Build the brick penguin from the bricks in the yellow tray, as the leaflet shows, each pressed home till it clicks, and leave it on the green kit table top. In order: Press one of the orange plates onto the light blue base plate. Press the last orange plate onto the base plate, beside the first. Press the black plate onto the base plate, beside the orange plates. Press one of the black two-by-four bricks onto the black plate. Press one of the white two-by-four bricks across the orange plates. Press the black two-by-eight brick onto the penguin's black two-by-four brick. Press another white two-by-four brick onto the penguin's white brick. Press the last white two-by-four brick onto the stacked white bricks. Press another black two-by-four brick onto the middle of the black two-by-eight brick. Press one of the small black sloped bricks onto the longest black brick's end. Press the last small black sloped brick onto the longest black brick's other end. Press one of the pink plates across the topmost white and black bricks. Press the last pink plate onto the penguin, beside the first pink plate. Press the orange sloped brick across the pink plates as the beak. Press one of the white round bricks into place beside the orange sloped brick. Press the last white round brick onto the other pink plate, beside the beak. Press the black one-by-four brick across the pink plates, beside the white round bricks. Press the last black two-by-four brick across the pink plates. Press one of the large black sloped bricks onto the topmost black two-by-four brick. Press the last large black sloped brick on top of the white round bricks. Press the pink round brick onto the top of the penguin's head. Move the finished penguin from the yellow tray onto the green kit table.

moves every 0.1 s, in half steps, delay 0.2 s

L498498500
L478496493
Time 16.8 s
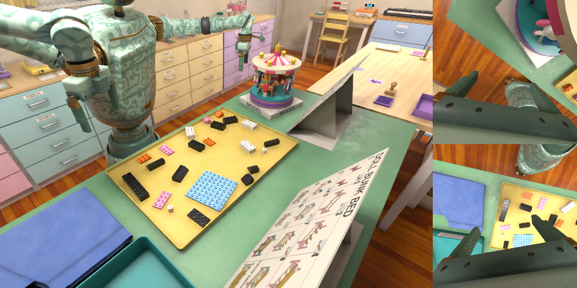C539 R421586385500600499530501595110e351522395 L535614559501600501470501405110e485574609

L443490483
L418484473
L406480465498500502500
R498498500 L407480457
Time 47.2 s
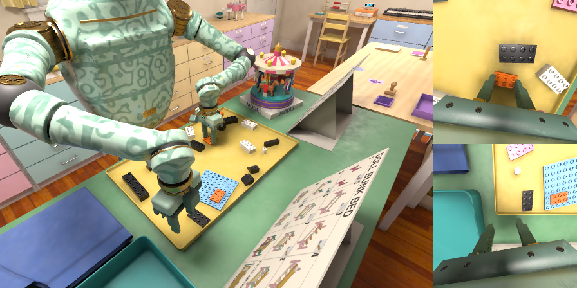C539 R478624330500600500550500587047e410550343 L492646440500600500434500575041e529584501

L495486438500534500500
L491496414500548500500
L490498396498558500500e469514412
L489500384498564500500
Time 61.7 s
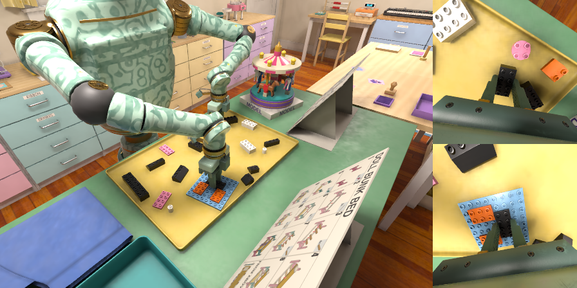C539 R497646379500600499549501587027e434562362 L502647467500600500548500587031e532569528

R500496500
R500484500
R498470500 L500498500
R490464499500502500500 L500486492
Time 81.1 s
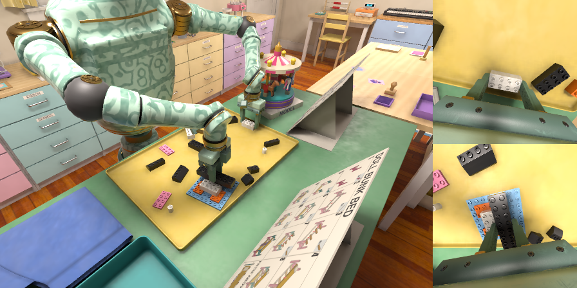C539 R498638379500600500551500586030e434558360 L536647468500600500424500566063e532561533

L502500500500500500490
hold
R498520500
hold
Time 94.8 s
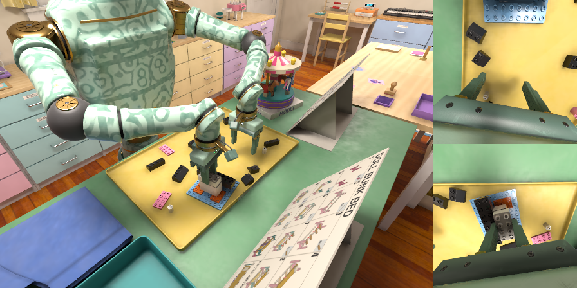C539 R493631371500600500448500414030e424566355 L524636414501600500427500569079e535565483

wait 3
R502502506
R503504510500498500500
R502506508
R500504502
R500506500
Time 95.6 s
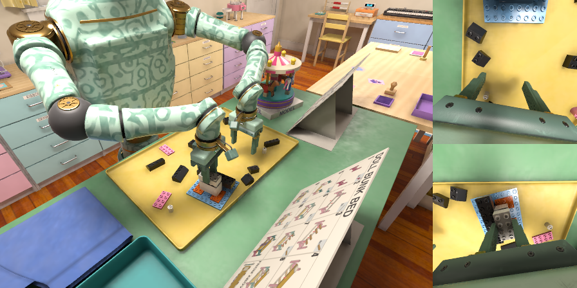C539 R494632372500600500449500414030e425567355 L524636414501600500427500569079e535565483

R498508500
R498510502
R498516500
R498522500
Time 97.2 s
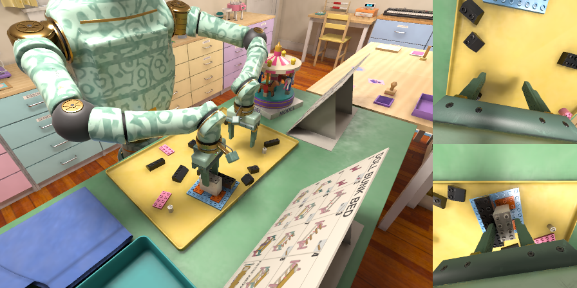C539 R494634373500600500449499414041e425568356 L522636424500600500416500554079e537564491

R481420485 L483506625500440500500
R462410470 L481510627500440502500
R443408455500500500537 L481514625502442502500
R422416438 L482518611502446502500
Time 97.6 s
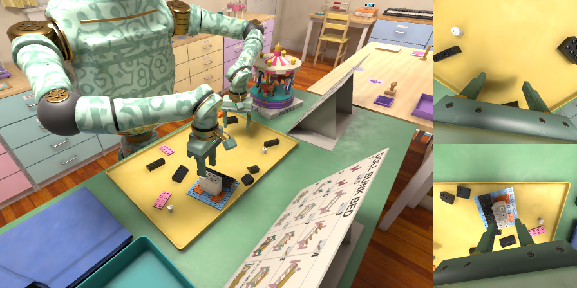C539 R491620370500600499449500414041e423562352 L519636450501600499401501515079e537562514

R410428429 L485518595502454500500
R408454429 L490516573502466500500
R416480435 L493514552502476500500
R433496448 L496510530500486500500
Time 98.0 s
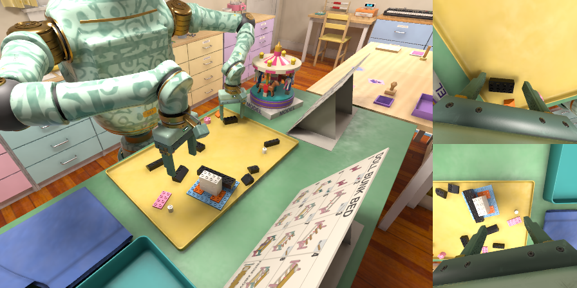C539 R474604357501600499449500414078e407551342 L516640472500600500402500478079e531559536

R452502461 L499506514500494500500
R471508478 L500502504
R487512491
R496508498
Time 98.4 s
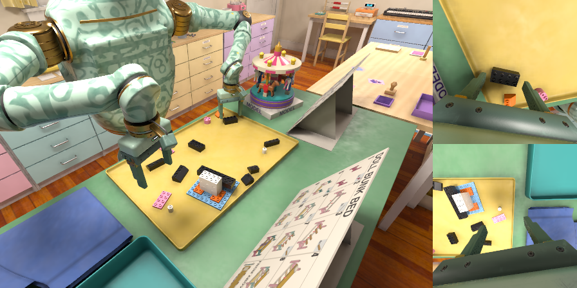C539 R462603347500600500449500414078e391550338 L515642478501600500405500469079e528557543

hold
hold
L498510500
L498520500
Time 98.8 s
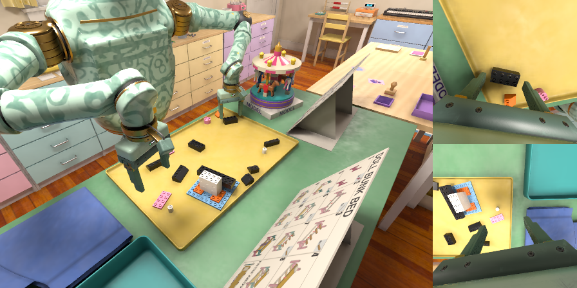C539 R461604347500600500449500414078e389551337 L515642478500600500405500469079e528557543

R500500500 L500522502
L500518502
L500512500
L498506500
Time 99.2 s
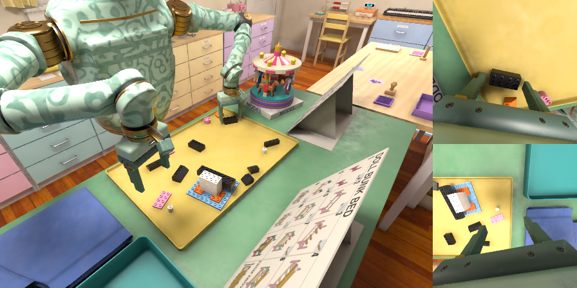C539 R461604347500600500449500414078e390551337 L515646478500600500405500469079e528559542

L498502500
hold
L500500500500500500460
L500500500500500500460
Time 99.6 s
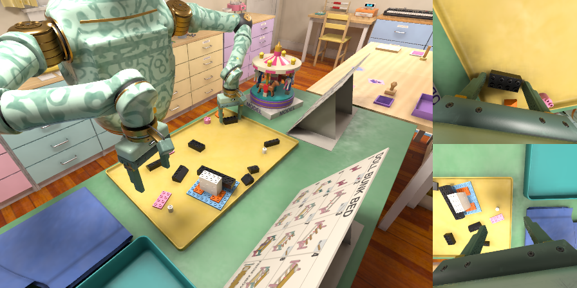C539 R461604347500600500449500414078e390551337 L515647478500600500405500469079e528560541

L500498500500500500460
L500498500500500500490
L500498500500500500490
L498500502500500500490
hold
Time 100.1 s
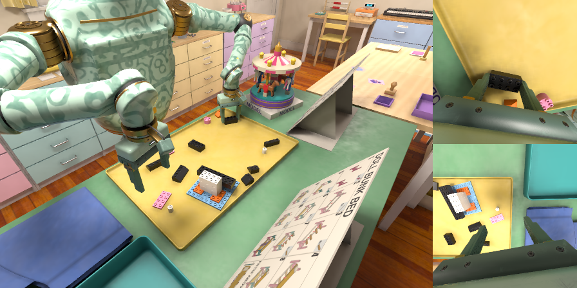C539 R461604347500600500449500414078e390551337 L515647478500600500405500469063e528560541

hold
L500498500
hold
hold
L500500500
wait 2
L497494490500502500500
L495486478500506500500
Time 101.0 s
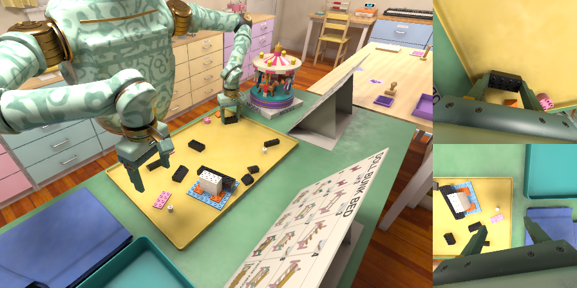C539 R461604347500600500449500414078e390551337 L515647478500600500405500469063e528560541

L492476458500512500500e518502463
L491468438500516500500e527500442
L487464415500522500500e531508418
L482466393500526502500
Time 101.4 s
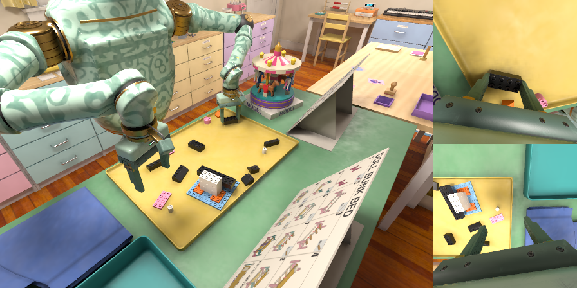C539 R461604347500600500449500414078e390551337 L514645473500600500404500474063e530560537

L479466379500530500500
L479464369500534500500
L476464365498536500500
L476466365498534500500
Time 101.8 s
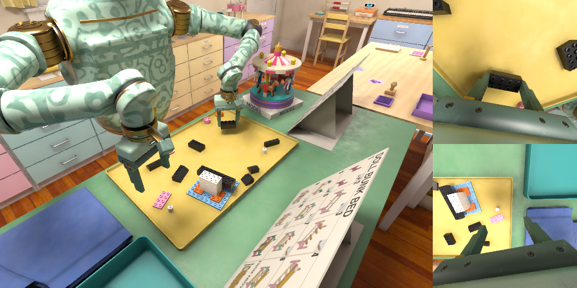C539 R461604347500600500449500414078e390551337 L511637451500600500400500492063e537562515

L476476367498534500500
L478486367498534500500
L478494367498534500500
L479498371498532500500
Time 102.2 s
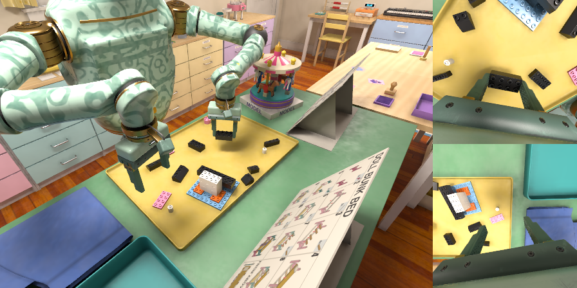C539 R461604347500600500449500414078e390551337 L506631422500600501402500518063e536562486

L482500387496530498500
L485500407496526498500
L490500430498518498500
L493504450498512500500
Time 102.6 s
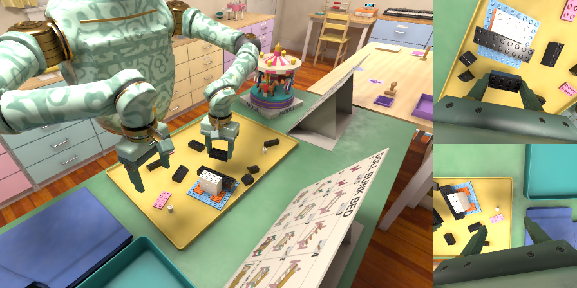C539 R461604346500600500449500414078e390551337 L502630395500600501409499542063e526563462

L498510472498506500500
L501512488
L502508498
hold
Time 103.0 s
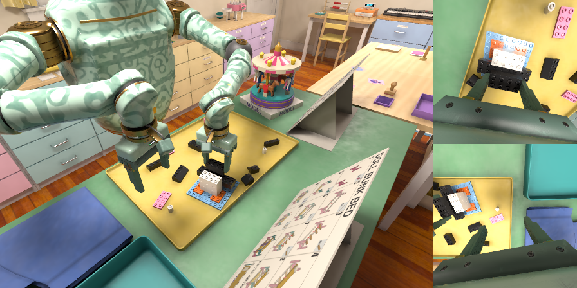C539 R461604346500600500449500414078e390551337 L500631383500600501414499551063e518565452

L500500502500502500500
hold
hold
hold
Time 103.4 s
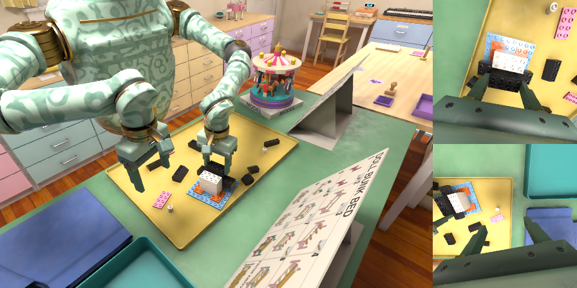C539 R461604347500600500449500414078e390551337 L500632383500600500414500551063e518565452

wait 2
L496502494
L493506488500498498500
L493506490
L496504496498500500500
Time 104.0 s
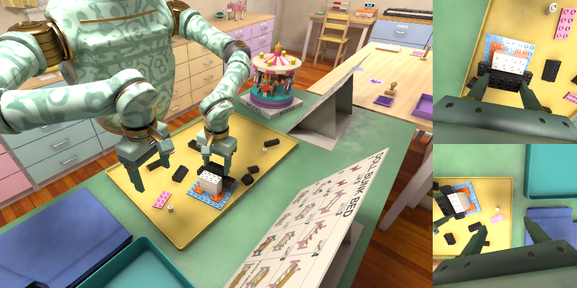C539 R461604347500600500449500414078e390551337 L499632382500600500414500551063e517566451

L500506502
L502508502
L500510502
L500514502
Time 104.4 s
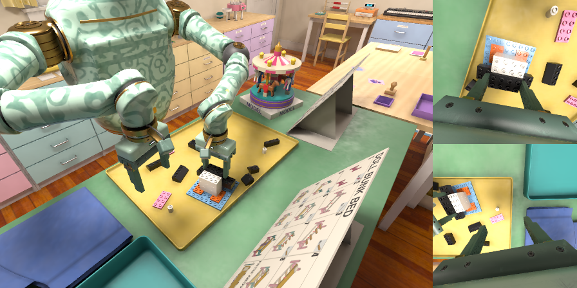C539 R461604347500600500449500414078e390551337 L499634381500600500414500551063e516567450

L500522502
L500526502
L500524502
L500522502
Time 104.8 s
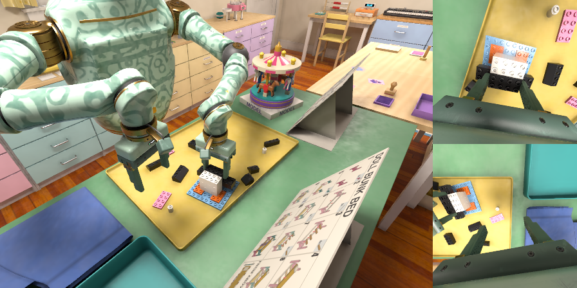C539 R461604347500600500449500414078e390551337 L499635381500600499414501551063e516567450

hold
hold
L500510502
L500502502502500500511
L500500502
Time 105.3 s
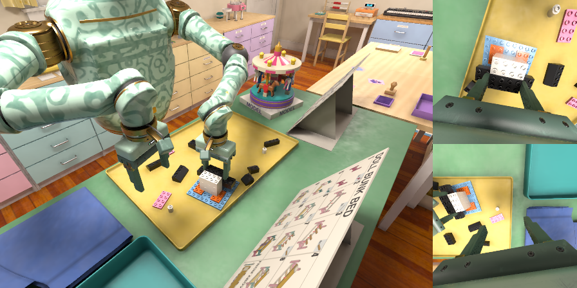C539 R461604347500600500449500414078e390551337 L499635381500600499414501551063e516568450

hold
hold
L498494500
L500482500
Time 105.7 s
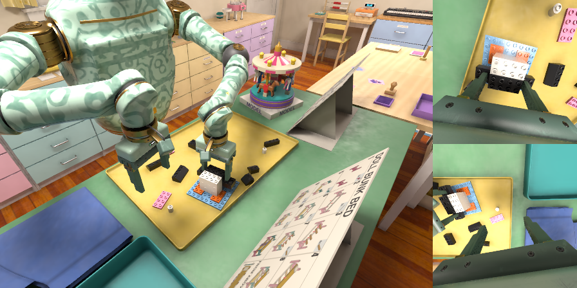C539 R461604346500600500449500414078e390551337 L499635381500600500414500551074e516568450

L502466502
L510448503500506500500
L522442505500514500465
L545470509500528500500
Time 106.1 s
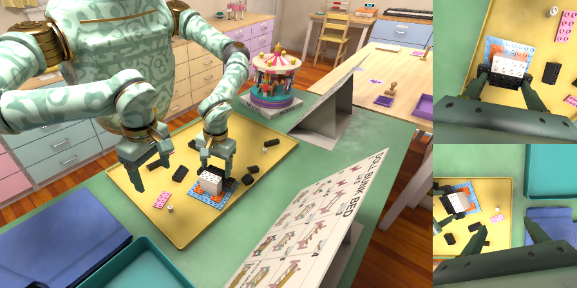C539 R461604346500600500449500414078e390551337 L499632381500600500414500551074e517566450

L565508514500540500500
L583544515500550500500
L591562517500554500500
L577566516498548500500
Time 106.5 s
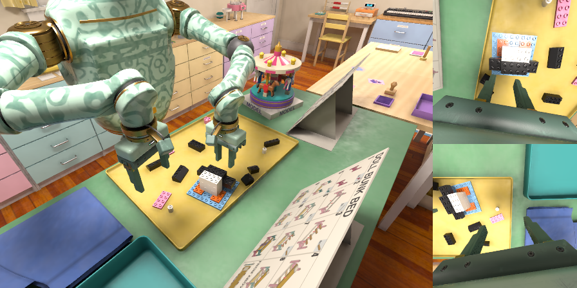C539 R461604347500600500449500414078e390551337 L508626383500600500426500567039e520563454

L557556511498534498500
L532540506500520498500
L512524503500510498500
L504512502
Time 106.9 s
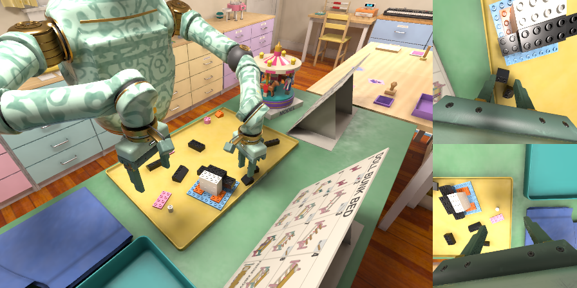C539 R461604347500600500449500414078e390551337 L525639386500600500452500588039e520571457

hold
hold
hold
hold
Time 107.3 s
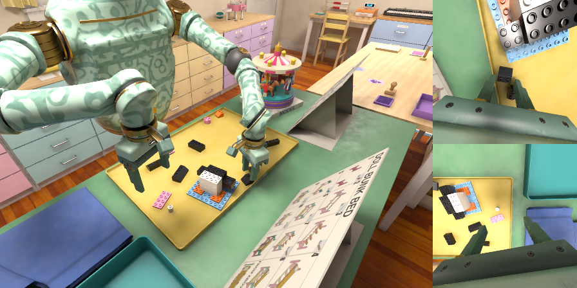C539 R461604347500600500449500414078e390551337 L527642386500600500456500590039e519573457

L498506498500494500500
L496512498500490500500
L496514498
L498512498498498500500
L500508500
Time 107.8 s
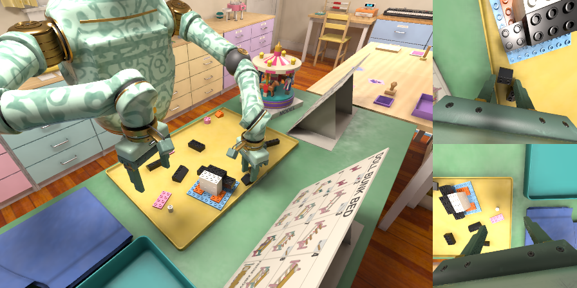C539 R461604347500600500449500414078e390551337 L526643386500600500453500588039e518573456

L500504502
hold
hold
L500500500500500500461
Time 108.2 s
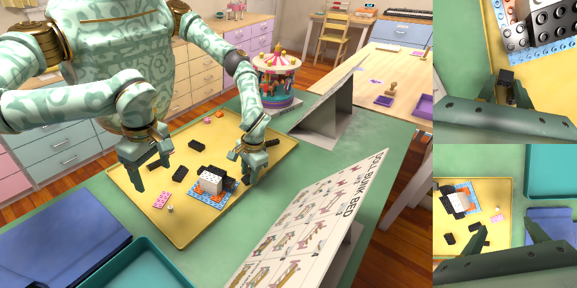C539 R461604347500600500449500414078e390551337 L526645386500600499452501588039e518574456

hold
hold
hold
hold
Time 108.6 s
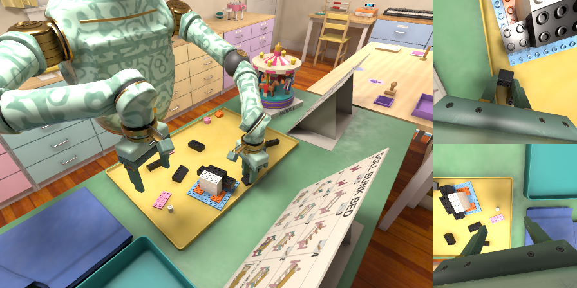C539 R461604347500600500449500414078e390551337 L526646386500600500452501588031e518574456

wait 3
L496490500500494500500
L494480498500486500500
L492466496500474500500
L490454495502460500500
L485448491502444502500
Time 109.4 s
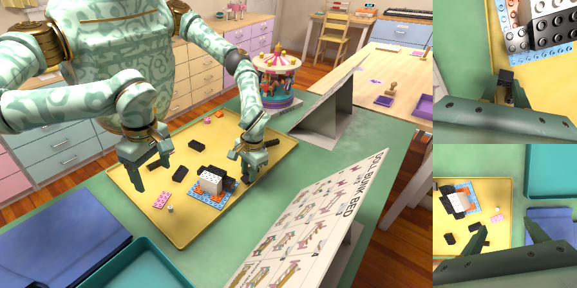C539 R461604347500600500449500414078e390551337 L525643385500600499446501584031e518574456

L481450487500434502500e505464490
L479450485500424500500
L477448485502416500500
L475454485502414502500
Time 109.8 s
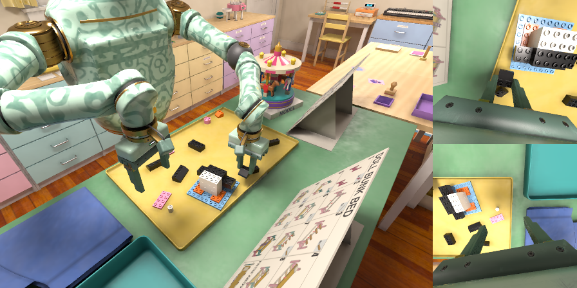C539 R461604346500600500449500414078e390551337 L522632383500600499415501553031e520568455

L477462485500414502500
L479476485500414500500
L477488485500414500500
L477496485500416500500
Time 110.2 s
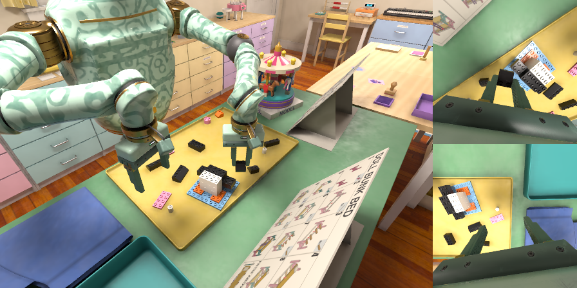C539 R461604347500600500449500414078e390551337 L518623380500600500400500492031e520561452

L479500485500420502500
L479502487500428502500
L483508491500438500500
L488520493500454500500
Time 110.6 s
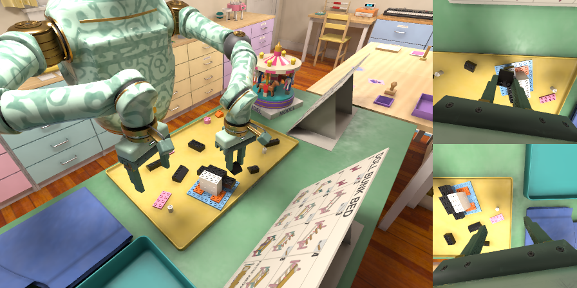C539 R461604347500600500449500414078e390551337 L513623376500600500423500436031e517558448

L492532494500468500500
L496530496500480500500e489508491
L496520500
L500508502500498500500
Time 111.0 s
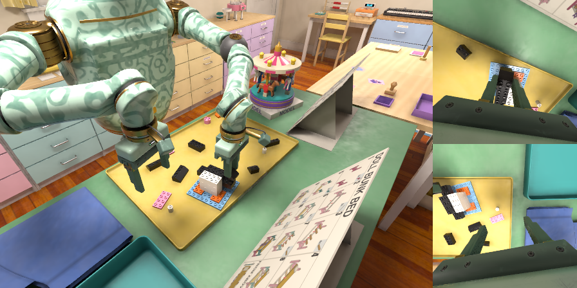C539 R461604347500600500449500414078e390551337 L510628375500600500447500415031e514559446

L500502502
hold
hold
hold
hold
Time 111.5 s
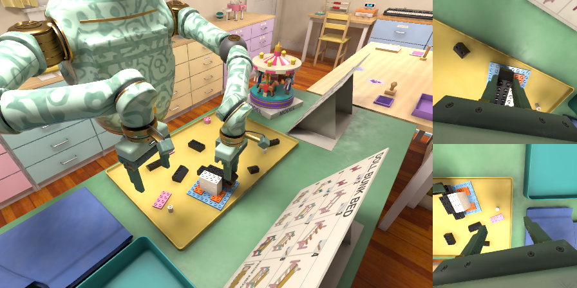C539 R461604346500600500449500414078e390551337 L510630374500600500449500414031e513560445

hold
L492502504500498498500
L484504509
L488506507
L496506502
L498506500
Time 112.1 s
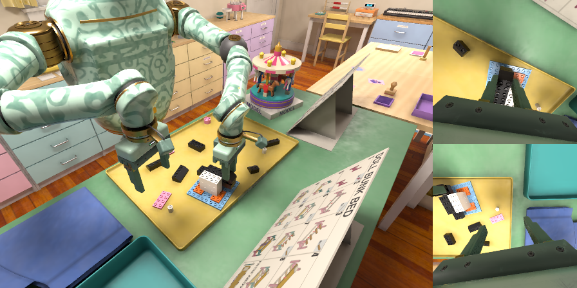C539 R461604346500600500449500414078e390551337 L509631375501600500449500414031e514560446

L500506500
L500510500
L500512500
L500518500
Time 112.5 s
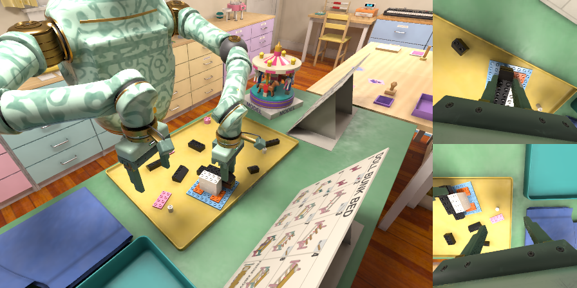C539 R461604347500600500449500414078e390551337 L508632375501600500449500414031e513561446

L500520500
L500518502
hold
hold
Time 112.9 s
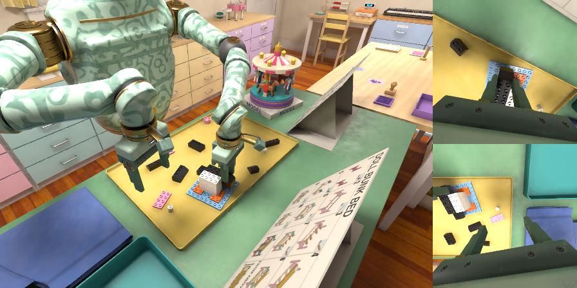C539 R461604347500600500449500414078e390551337 L508633375501600500449500414031e513561446

L500508502
L500502502500500502511
L500500500
hold
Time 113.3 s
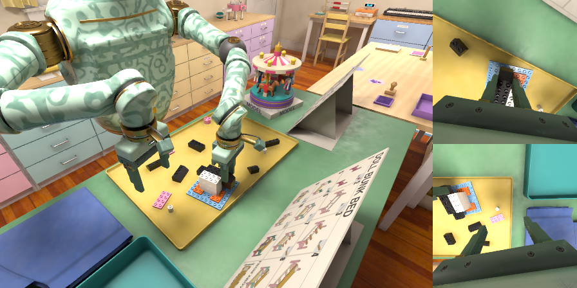C539 R461604347500600500449500414078e390551337 L508633375501600500449500414031e513561446

hold
L500494502
L500482502
L502468502
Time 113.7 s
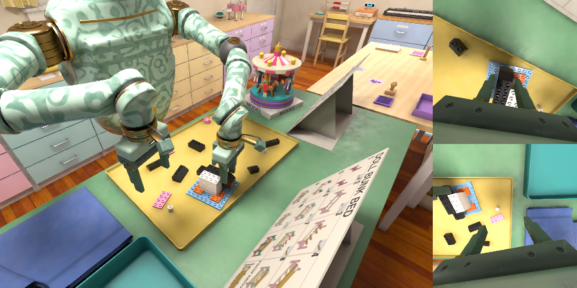C539 R461604347500600500449500414078e390551337 L508633375500600500449500414042e513562446

L509456510500508498500
L517456521500518500505
L538482540500534500500
L557516557500550500500
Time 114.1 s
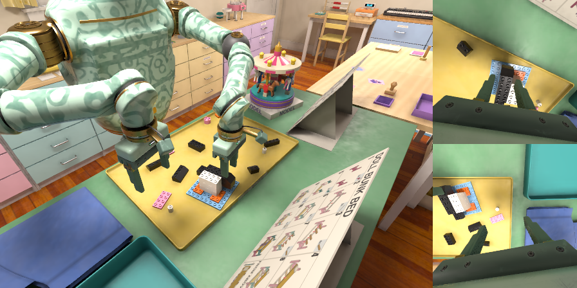C539 R461604346500600500449500414078e390551337 L509627376500600500447500415042e516558447

L572544570500564500500
L576558576500568500500
L564562567500558500500
L547554547500542500500
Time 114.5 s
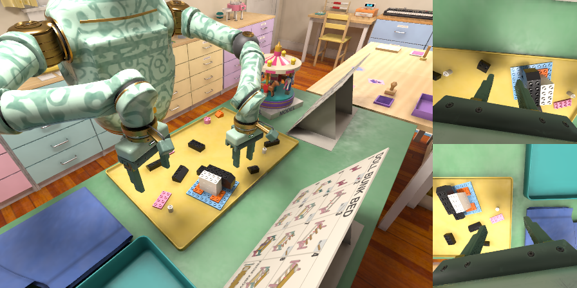C539 R461604347500600500449500414078e390551337 L521629387500600499421500438047e525560459

L528540526502526498500
L513524511502512498500
L502510504
hold
